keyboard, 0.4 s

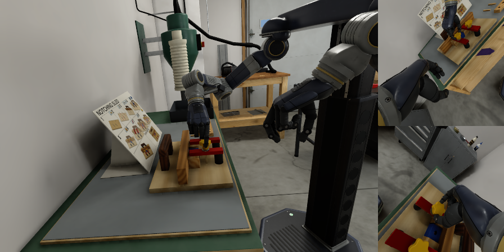R 27 295 652, 0 100 0, 5 0 -100, 21, tips 14 22 124, 15 70 125, 7 45 63, -10 42 56, -22 42 51. L 216 201 427, 0 100 0, 94 0 -34, 38, tips 15 -20 124, 24 -73 125, 7 -73 125, -10 -40 66, -21 -39 60. Base. Camera 417, -4 33 94, 99 11 0

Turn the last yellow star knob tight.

R> e45 x15 thumb 1 9 -2 index 1 -10 -3
